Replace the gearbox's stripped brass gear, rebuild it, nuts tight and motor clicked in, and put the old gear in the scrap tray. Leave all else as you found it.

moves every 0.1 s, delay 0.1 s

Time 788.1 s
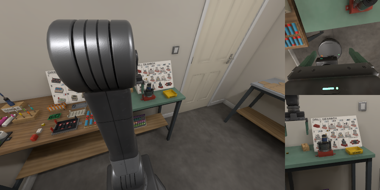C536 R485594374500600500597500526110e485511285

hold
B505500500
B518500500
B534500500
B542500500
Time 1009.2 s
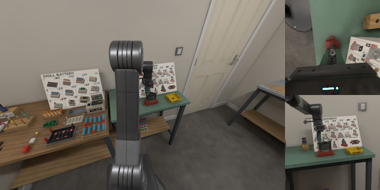C536 R510618409500600500467500594021e488522327

R499500499500557500500
R499500499500558500500
R499500499500558500500
R499500499500557500500
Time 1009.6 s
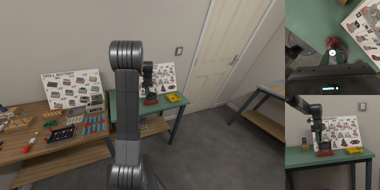C536 R509618409500600500549500587021e488522326

R499500499500557500500
R499500500500557500500
R500500500500558500500
R500500500500558500500
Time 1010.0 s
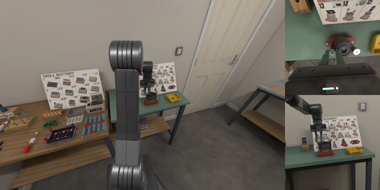C536 R509618409500600500598500522021e488522327

R500500500500557500500
R500500500500557500500
R500500500500558500500
R500500499500558500500
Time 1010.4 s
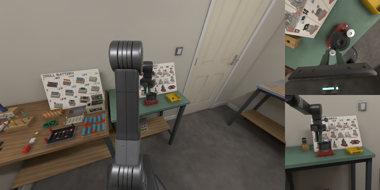C536 R510618409500600500581500441021e488522327

R500500499500557500500
R500500499500557500500
R500500499500557500500
R500500499500558500500
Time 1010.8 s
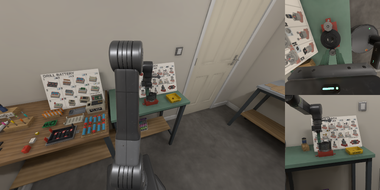C536 R509618409500600500510500401021e488522326

R500500499500558500500
R500500499500557500500
R500500499500557500500
R500500499500558500500
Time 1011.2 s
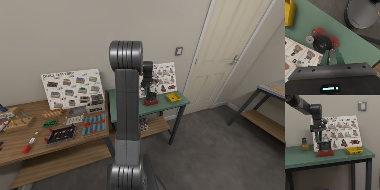C536 R509618409500600500432500426021e488522327

R500500499500554500510
R500500499500534500509
hold
R500500499500502500500
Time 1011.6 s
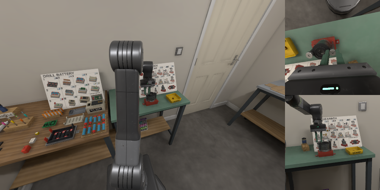C536 R510618409500600500402500480021e488522327

hold
hold
R499498499500496500500
R499498499501476500500
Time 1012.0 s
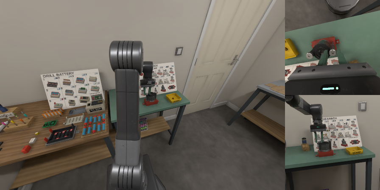C536 R510619409500600500402500480030e488522327

R500499499501454500500
R500499498500444500500
R500499499500442500500
R499499499500442500500
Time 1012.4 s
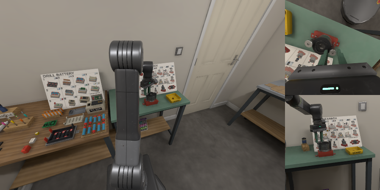C536 R510618409500600500435500424030e488522326

R500499499500442500500
R500499499500442500500
R500499499500442500500
R499499499500442500500
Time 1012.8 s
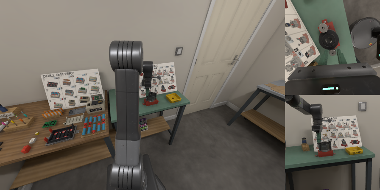C536 R510618409500600500515500401030e488522327

R499499499501442500500
R500499499501442500500
R500499498500442500500
R500499498500442499500
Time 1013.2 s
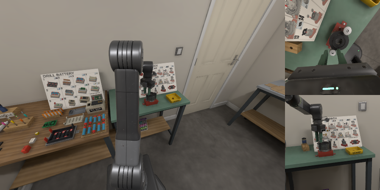C536 R510618409500600500584500446030e488522326

R500500499500442500500
R499499499500442500500
R500499499500442500500
R500499499500442500500
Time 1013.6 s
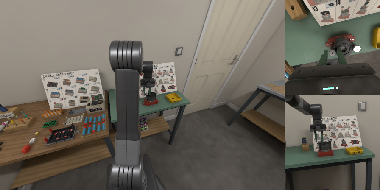C536 R509618409500600500596500528030e488522326

R500499499500442500500
R499499499501442500500
R499499499501442500500
R500499499500442499500
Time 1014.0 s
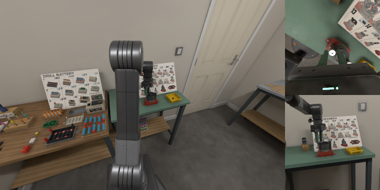C536 R509618409499600500542500591030e488522326

R500499499500445499470
R499499499500465500500
hold
hold
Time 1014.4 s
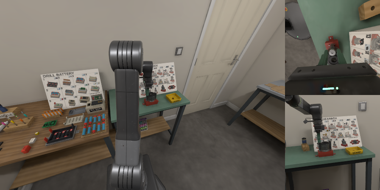C536 R509618409500600499480501598022e488522327

hold
R500499499500500500500
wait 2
R500499499500522500500
R500500499500544500500
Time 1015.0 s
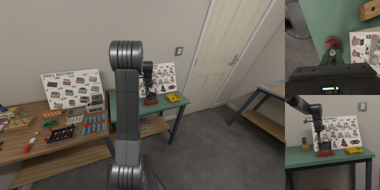C536 R509618409500600500480500598021e488522326

R500500499500552500500
R500500499500553500500
R500500499500553500500
R500500499500553500500
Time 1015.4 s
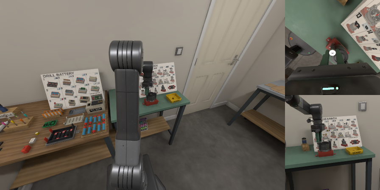C536 R509618409500600500547500588021e488522326

R500500499500554500500
R500500499500554500500
R500500499500553500500
R500500499500553500500
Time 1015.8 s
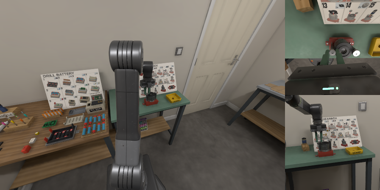C536 R510618409500600500596500529021e488522326

R500500499500554500500
R500500499500554500500
R500500499500554500500
R500500499500553500500
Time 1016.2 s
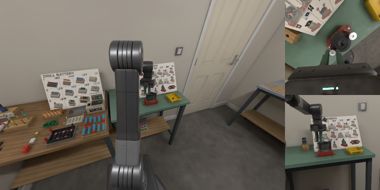C536 R510618409500600500589500454021e488522326

R499500499500549500500
R499500499500544500500
R499500499500541500500
R500500499500541500500
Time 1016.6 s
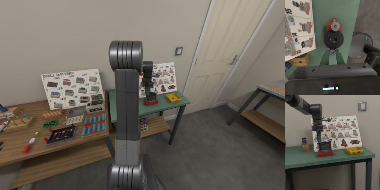C536 R509618409500600500538500407021e488522327

R500500499500541500500
R500500499500538500500
R499500499501525500500
R499500499501511500500
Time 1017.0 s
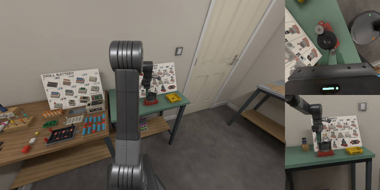C536 R510618409500600500483500401022e488522327

hold
R500499499500502500500
hold
R500499499500502500511
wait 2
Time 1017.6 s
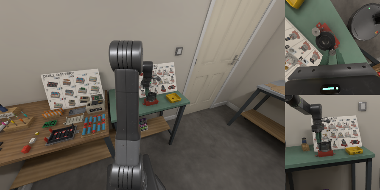C536 R510618409500600500474500403022e488522326

hold
hold
hold
hold
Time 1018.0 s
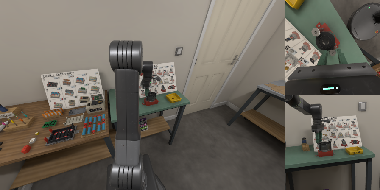C536 R510618409500600500473500404033e488522326

R499500499500500500500
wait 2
R500499499
R500497499
R500490499
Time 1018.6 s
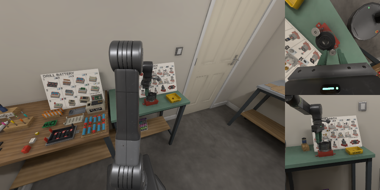C536 R509618409500600500473500404033e488522327

R498482499
R488477500500497500500
R475476501500494500527
R462478506500492500500
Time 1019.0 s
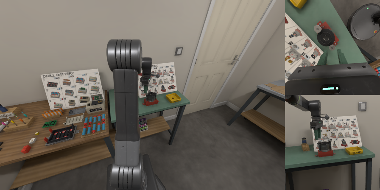C536 R506611409500600500476500403033e487521324

R454481512500489500500
R451485519500487500500
R452488525500486500500
R455492531500485500500
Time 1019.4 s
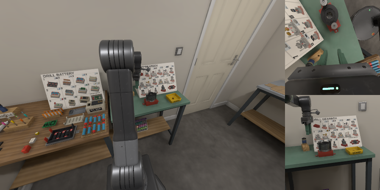C536 R487603416501600500492500400033e481521325

R460495536500485501500
R466498542500485501500
R471501546501486501500
R477507548501487500500
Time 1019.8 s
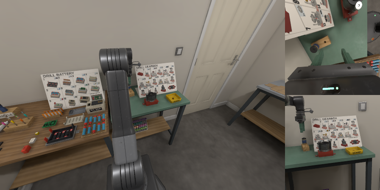C536 R471602432500600499515499401060e474530338

R484512547500488500500
R491518539500490500500
R496521528501493500500
R499518515
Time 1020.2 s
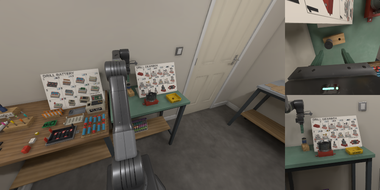C536 R465608450501600499531499405060e469546356

R500514505
R501507500
hold
hold
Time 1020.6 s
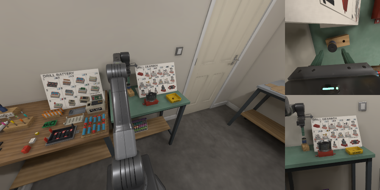C536 R464613453500600500532500405060e468551361

hold
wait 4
R500506499
R500514499
R500519499
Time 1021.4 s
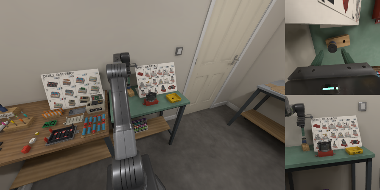C536 R464615453500600500532500405060e468551361

R500520499
R500521499
R500520499
R500516499
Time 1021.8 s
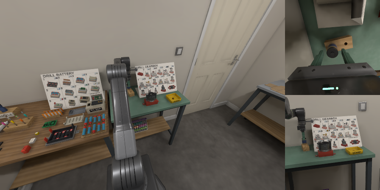C536 R464624453500600500532500405060e468552361

R500512499
R500506499
R500502499
hold
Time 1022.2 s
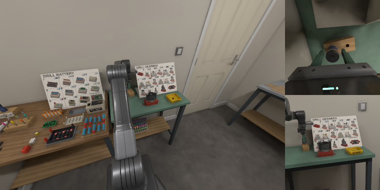C536 R464629453500600500532500405060e468553362

R500499499500500500460
R500499499500500500460
R500499499500500500460
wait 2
R500499499500500501460
R500499499500500501490
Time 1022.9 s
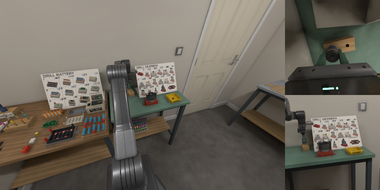C536 R464629453500600500532500405037e467553362

R500499499500500500490
R500499499500500500490
hold
hold
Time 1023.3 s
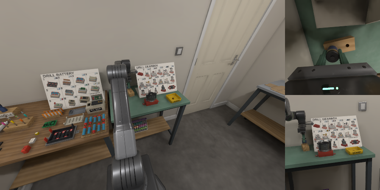C536 R464629453500600500532500405037e468553362

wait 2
R500491499
R501481498500499500500
R504471493500497500500
R508466485500493500500
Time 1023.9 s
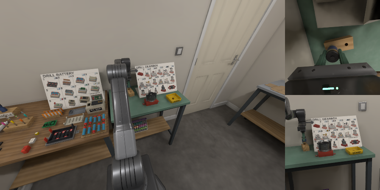C536 R465624453500600500533500406037e468552361

R517464473500486500500
R526465462500479500500
R535469456500474500500
R539473456500471500500
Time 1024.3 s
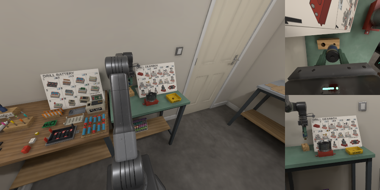C536 R473610441500600500555500416037e472540351

R544477458500470499500
R547480460500470499500
R551482463500470500500
R553485467499470500500
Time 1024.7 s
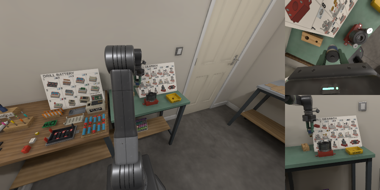C536 R492601424500600500585500448037e481526334

R551488472499472499500
R546492478500475499500
R538497485500480500500
R529501490500486500500
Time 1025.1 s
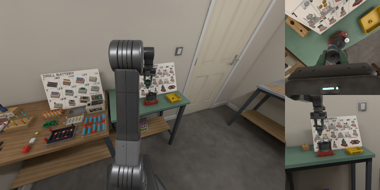C536 R513597413500600500599500484037e489522325

R516505495500492499500
R506507497
R501505498500499500500
hold
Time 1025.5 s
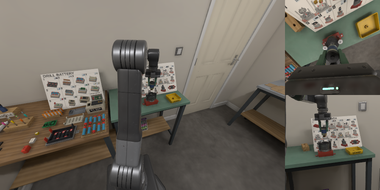C536 R519600411500600500600500495037e491521325

hold
hold
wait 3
R499506499
R499515499
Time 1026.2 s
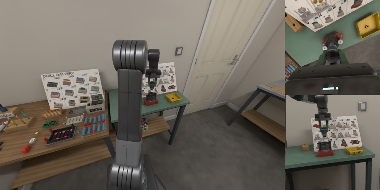C536 R519600411500600500600500495037e492522325

R499520499
R500519498
R500515498
R500510498
